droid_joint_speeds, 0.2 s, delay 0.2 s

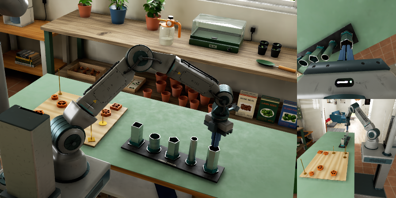R joints 32 45 -36 81 28 63 -47, 412 -479 152, 1 0 -100, -44 -90 0, 3. Torso joints 522. Base. Camera -868 -679 1047, 81 32 -49, 40 -91 6

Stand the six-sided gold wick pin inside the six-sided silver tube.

[0.00, 0.00, 0.00, 0.01, 0.00, -0.01, -0.01, 1.00, 0.000, 0.000, 0.000, 0.00]
